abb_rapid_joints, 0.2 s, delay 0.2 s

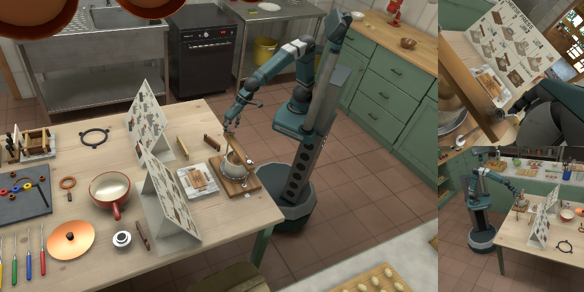R joints -69 12 106 25 0, 239 523 219, 0 0 -100, 35 94 0, 33, tips 15 14 124, 16 82 126, 6 44 74. Torso joints 551. Base. Camera -289 1610 1201, 35 -65 -68, -84 -54 8
MoveAbsJ [-69.5,12.0,105.6,25.4,-0.3], vmax, fine, tool0;
g_MoveTo 33.2;
Set_thumb [15.3,14.3,124.2];
Set_index [15.9,81.6,126.0];
Set_middle [6.5,43.5,74.0];
Set_torso [550.9];
Set_base [0.0,0.0,0.0];

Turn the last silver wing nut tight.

MoveAbsJ [-70.4,6.4,112.9,23.4,-0.4], vmax, fine, tool0;
g_MoveTo 32.9;
Set_thumb [15.4,14.1,124.2];
Set_index [14.6,80.3,124.8];
Set_middle [6.4,43.8,73.7];
